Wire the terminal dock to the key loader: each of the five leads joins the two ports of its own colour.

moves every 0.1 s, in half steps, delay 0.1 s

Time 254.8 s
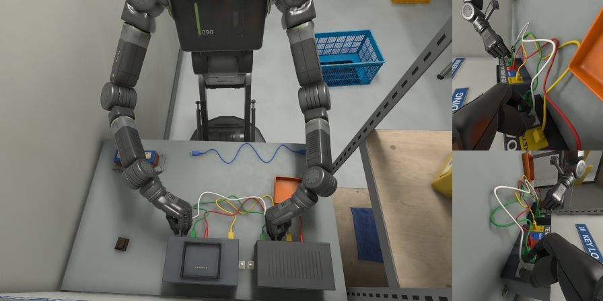C563 R461709289502569428600493495004t515533625i515561626m506544574r490541566l478539559e406675393 L534709284496570428600500495000t516462623i516444625m507455563r490457556l478458551e572676390

hold
hold
hold
hold
L500496504t505466482i507534480
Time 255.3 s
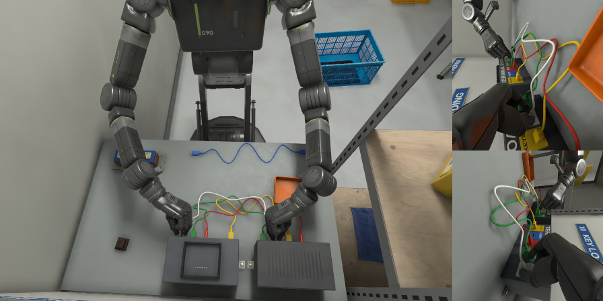C563 R461709289501569428600493495004t515533625i515561626m506544574r490541566l478539559e405675394 L534709284497570428600500495000t515462623i516444625m507455563r490457556l478458551e572677391

L501498506t505468484i507532482
L499498506t505470485i506530483
L499498508t505471486i506529484
Lt505472487i506528485
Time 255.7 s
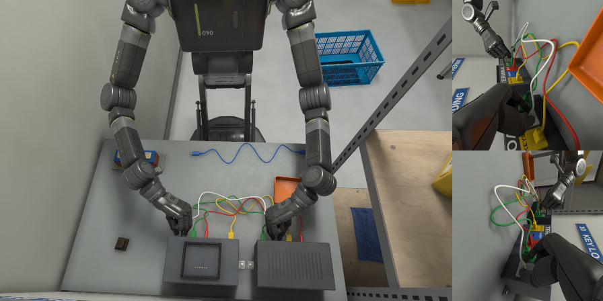C563 R461709289501570428600493495004t515533625i515561626m506544574r490541566l478539559e405675394 L534709285497569428600500495000t515462623i516444625m507455563r490457556l478458551e572677392

Lt505473488
Li505527486
hold
hold
L501498506t503486495i502514494
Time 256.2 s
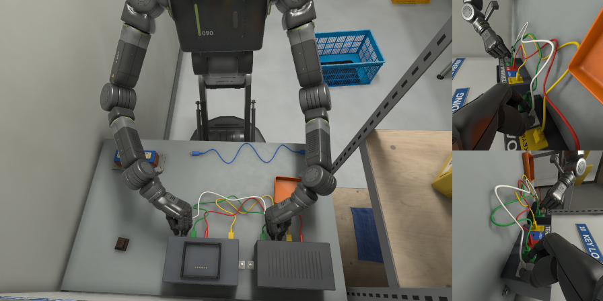C563 R461709289501570428600493495004t515533625i515561626m506544574r490541566l478539559e405675394 L534709285497569428600500496000t515462624i517444625m507455563r490457556l478458551e572678392

Lt499500500i499500500
L500498504t500501500i499499500
Lt500502500i500499500
Lt501502499i500499499
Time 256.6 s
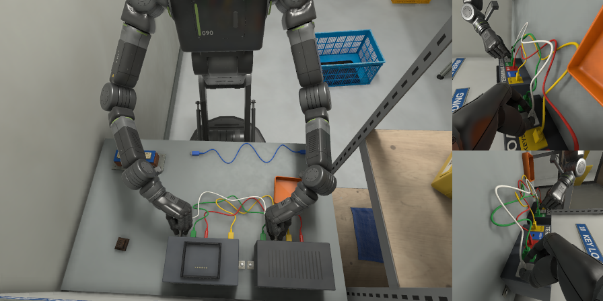C563 R461709289501569428600493495004t515533625i515561626m506544574r490541566l478539559e405675394 L535709285497569428600500495001t514464624i516441626m507455563r490457556l478458551e572677392

L498496502i500499499
L498494504
L499494506t500501500
Lt500501501m500502503r500501502l501502502
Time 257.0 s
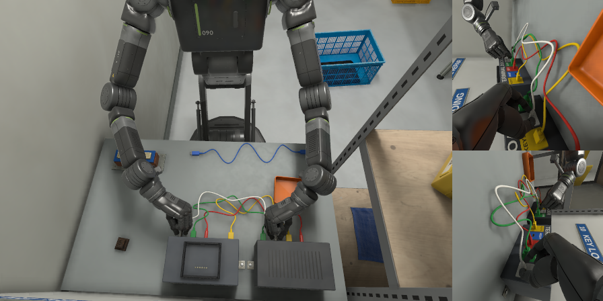C563 R461709289502569428600493495004t515533625i515561626m506544574r490541566l478539559e405675394 L534709285497569428600500495003t515466623i516441625m507455563r490457556l478458551e573678392

Lt500501501m500501504r500502506l501502503
Li500499501m499501507r500501505l501502506
Lm499500505r500501503
Lm500500503r500500502
